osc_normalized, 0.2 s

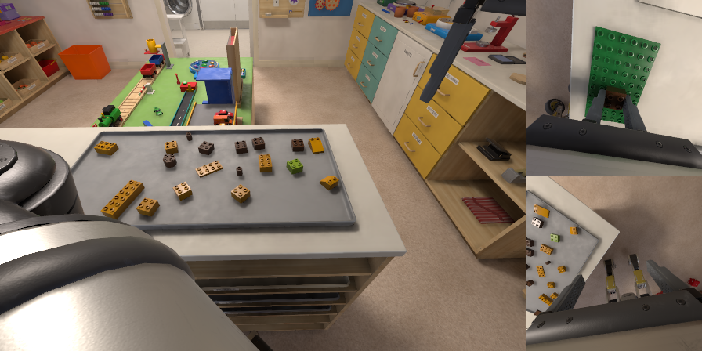R 403 8 317, 0 0 -100, 0 -100 0, 110. L -68 675 27, 0 0 -100, 75 66 0, 30. Base. Head 40 46. Camera 102 52 431, 53 45 -72, 64 -76 0

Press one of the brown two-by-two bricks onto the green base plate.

[0.000, 0.000, 0.000, 0.000, 0.000, 0.000, -1.00, -0.001, -0.001, -0.059, 0.000, 0.000, 0.000, 0.63, 0.000, 0.000, 0.000, 0.000, 0.000]
